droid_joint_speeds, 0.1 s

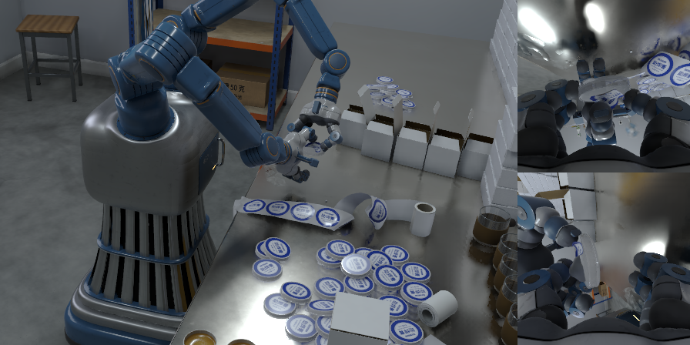R joints 49 42 30 116 56 35 34, 478 -144 87, 38 83 -40, -18 -36 -92, 70, tips 0 -47 115, 15 45 117, -15 45 117. L joints -27 52 -11 88 41 47 149, 493 -128 115, -9 -63 -77, 94 -30 15, 53, tips 0 35 108, 16 -35 110, -15 -48 114. Torso joints 69. Camera 639 -1519 803, -17 85 -49, 97 23 6

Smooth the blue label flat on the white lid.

[-0.02, -0.05, -0.06, -0.08, -0.08, 0.11, 0.11, 0.39, 0.000, 0.000, 0.000, 0.000, 0.000, 0.000, 0.000, 0.000, 0.000, 0.00, 0.00, 0.00, 0.00, 0.00, 0.00, 0.00, 0.66, 0.000, 0.000, 0.000, 0.000, 0.000, 0.000, 0.000, 0.000, 0.000, 0.000]
